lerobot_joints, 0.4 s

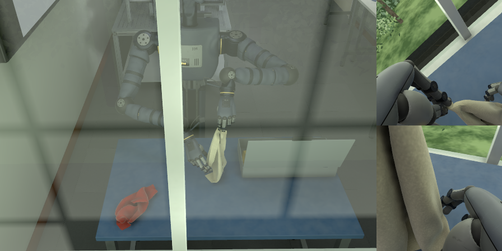R joints 44 18 -73 93 20 -49 86, 525 98 75, -4 56 -83, 100 6 0, 74, tips 15 2 124, 24 91 125, 6 91 126, -10 40 66, -21 39 60. L joints 79 46 -72 117 54 -86 63, 537 154 290, 0 0 -100, -100 6 0, 0, tips 12 -40 125, 24 -46 124, 6 -51 126, -10 -43 56, -22 -41 51. Torso joints 761. Base. Camera 1820 89 1272, -80 -5 -60, -5 100 -2
{"right_j1.pos": 44.1, "right_j2.pos": 18.4, "right_j3.pos": -73.3, "right_j4.pos": 92.8, "right_j5.pos": 20.2, "right_j6.pos": -48.9, "right_j7.pos": 85.7, "right_grip.pos": 77, "right_thumb_x.pos": 15.2, "right_thumb_y.pos": 2.1, "right_thumb_z.pos": 124.3, "right_index_x.pos": 23.6, "right_index_y.pos": 91.2, "right_index_z.pos": 125.1, "right_middle_x.pos": 6.1, "right_middle_y.pos": 90.9, "right_middle_z.pos": 125.6, "right_ring_x.pos": -9.6, "right_ring_y.pos": 39.9, "right_ring_z.pos": 65.7, "right_little_x.pos": -21.4, "right_little_y.pos": 38.8, "right_little_z.pos": 59.5, "left_j1.pos": 78.8, "left_j2.pos": 46.4, "left_j3.pos": -71.9, "left_j4.pos": 117.1, "left_j5.pos": 54.3, "left_j6.pos": -86.3, "left_j7.pos": 63.4, "left_grip.pos": 0, "left_thumb_x.pos": 12.5, "left_thumb_y.pos": -40.2, "left_thumb_z.pos": 124.7, "left_index_x.pos": 24.3, "left_index_y.pos": -45.9, "left_index_z.pos": 124.2, "left_middle_x.pos": 6.2, "left_middle_y.pos": -51.2, "left_middle_z.pos": 125.5, "left_ring_x.pos": -10.0, "left_ring_y.pos": -42.7, "left_ring_z.pos": 55.7, "left_little_x.pos": -21.6, "left_little_y.pos": -41.4, "left_little_z.pos": 50.7, "t1.pos": 761.1, "forward.pos": 0.0, "left.pos": 0.0, "turn_left.pos": 0.0}

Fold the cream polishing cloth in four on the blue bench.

{"right_j1.pos": 44.0, "right_j2.pos": 18.1, "right_j3.pos": -73.3, "right_j4.pos": 92.6, "right_j5.pos": 19.9, "right_j6.pos": -48.9, "right_j7.pos": 85.8, "right_grip.pos": 70, "right_thumb_x.pos": 15.2, "right_thumb_y.pos": 7.1, "right_thumb_z.pos": 124.3, "right_index_x.pos": 23.6, "right_index_y.pos": 85.2, "right_index_z.pos": 125.1, "right_middle_x.pos": 6.1, "right_middle_y.pos": 86.0, "right_middle_z.pos": 125.6, "right_ring_x.pos": -9.7, "right_ring_y.pos": 39.9, "right_ring_z.pos": 65.1, "right_little_x.pos": -21.2, "right_little_y.pos": 39.0, "right_little_z.pos": 59.2, "left_j1.pos": 78.8, "left_j2.pos": 46.4, "left_j3.pos": -71.9, "left_j4.pos": 117.1, "left_j5.pos": 54.3, "left_j6.pos": -86.3, "left_j7.pos": 63.4, "left_grip.pos": 0, "left_thumb_x.pos": 18.8, "left_thumb_y.pos": -70.8, "left_thumb_z.pos": 110.3, "left_index_x.pos": 18.7, "left_index_y.pos": -34.3, "left_index_z.pos": 118.4, "left_middle_x.pos": 4.8, "left_middle_y.pos": -36.8, "left_middle_z.pos": 117.0, "left_ring_x.pos": -10.0, "left_ring_y.pos": -42.6, "left_ring_z.pos": 55.8, "left_little_x.pos": -20.9, "left_little_y.pos": -40.6, "left_little_z.pos": 51.5, "t1.pos": 761.1, "forward.pos": -0.1, "left.pos": 0.0, "turn_left.pos": 0.0}
